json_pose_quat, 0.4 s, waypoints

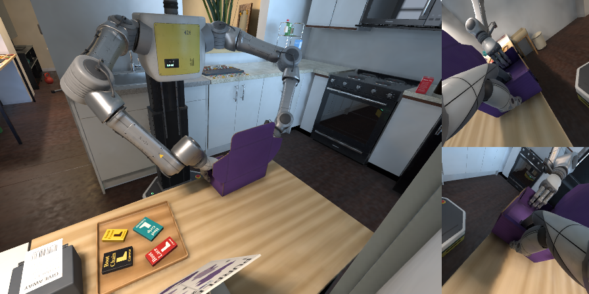R 557 -82 829, -2 0 -100, -9 100 0, 4, tips 19 53 132, 24 73 135, 6 72 135, -12 71 131. L 548 166 837, 2 -18 -98, -3 98 -18, 14, tips 18 -46 133, 25 -76 135, 7 -77 134, -11 -77 131. Base. Camera 1098 -416 1397, -69 49 -53, 55 83 5
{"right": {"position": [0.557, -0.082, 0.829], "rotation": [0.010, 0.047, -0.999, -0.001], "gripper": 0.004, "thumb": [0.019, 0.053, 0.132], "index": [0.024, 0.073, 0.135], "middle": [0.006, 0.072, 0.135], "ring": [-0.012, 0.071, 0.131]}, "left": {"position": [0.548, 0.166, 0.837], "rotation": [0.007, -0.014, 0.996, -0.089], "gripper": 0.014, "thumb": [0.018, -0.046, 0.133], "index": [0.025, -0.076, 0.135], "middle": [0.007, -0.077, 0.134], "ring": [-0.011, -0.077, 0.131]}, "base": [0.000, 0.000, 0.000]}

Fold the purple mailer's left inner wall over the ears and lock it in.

{"right": {"position": [0.577, -0.077, 0.825], "rotation": [0.008, 0.024, -1.000, -0.001], "gripper": 0.000, "thumb": [0.021, 0.076, 0.120], "index": [0.024, 0.060, 0.131], "middle": [0.006, 0.064, 0.132], "ring": [-0.012, 0.068, 0.131]}, "left": {"position": [0.581, 0.171, 0.833], "rotation": [0.002, 0.006, 1.000, -0.028], "gripper": 0.001, "thumb": [0.019, -0.071, 0.121], "index": [0.023, -0.063, 0.132], "middle": [0.006, -0.072, 0.133], "ring": [-0.011, -0.073, 0.131]}}
